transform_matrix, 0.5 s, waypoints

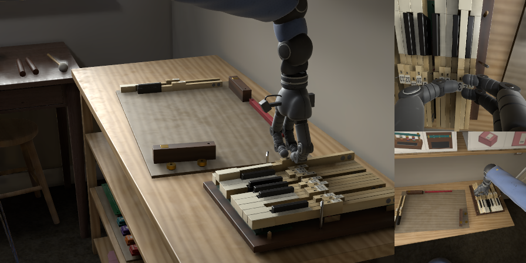R 845 -624 80, 2 -1 -100, 2 100 -1, 6, tips 0 -15 159, 15 13 160, -15 13 160. Base. Camera 173 -1884 714, 30 88 -37, 94 -33 -1
matrix: -1.000 0.016 0.018 0.845 0.016 1.000 -0.015 -0.624 -0.019 -0.014 -1.000 0.080; gripper: 0.006; thumb: 0.000 -0.015 0.159; index: 0.015 0.013 0.160; middle: -0.015 0.013 0.160
base: 0.000 0.000 0.000

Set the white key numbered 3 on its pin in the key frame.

matrix: -1.000 0.015 0.017 0.846 0.015 1.000 -0.012 -0.624 -0.017 -0.011 -1.000 0.068; gripper: 0.003; thumb: 0.000 -0.015 0.158
